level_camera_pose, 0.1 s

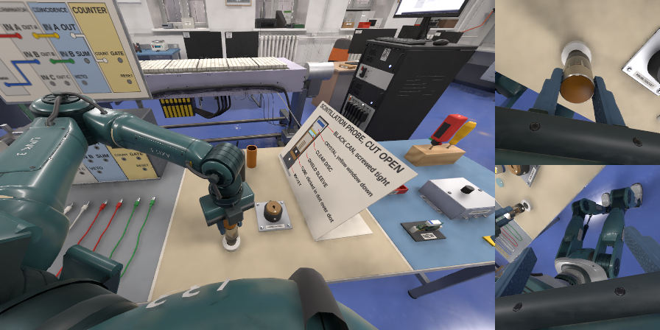R 355 227 63, -51 85 15, 76 52 -38, 110. L -44 399 221, -1 100 0, 89 1 45, 37. Base. Head 18 41. Camera 501, 0 66 75, 100 0 0
R589557266449585515576552462110 L489600305499600500589501545037 B500500500 E500500

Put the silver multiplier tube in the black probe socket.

L492592308499600500594501535031
